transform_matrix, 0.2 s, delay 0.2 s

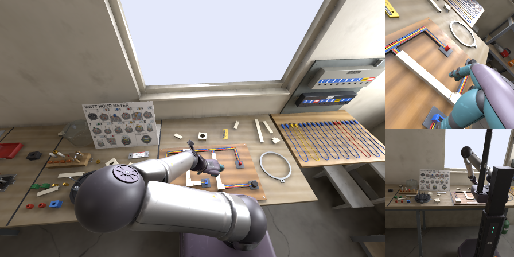R 308 38 954, 0 0 -100, 14 -99 0, 96, tips 15 -12 123, 23 105 125, 6 106 125, -10 40 66, -22 39 60. Base. Head -4 51. Camera 18 150 1673, 63 -5 -77, -7 -100 0
matrix: 0.991 0.137 0.000 0.308 0.137 -0.991 0.001 0.038 0.000 -0.001 -1.000 0.954; gripper: 0.096; thumb: 0.015 -0.012 0.123; index: 0.023 0.105 0.125; middle: 0.006 0.106 0.125; ring: -0.010 0.040 0.066; little: -0.022 0.039 0.060
base: 0.000 0.000 0.000
head: -0.070 0.884

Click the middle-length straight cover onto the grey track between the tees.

matrix: 0.991 0.137 -0.001 0.308 0.137 -0.991 0.000 0.038 -0.001 0.000 -1.000 0.954; index: 0.023 0.106 0.125; little: -0.021 0.039 0.060
base: 0.052 0.021 -0.001
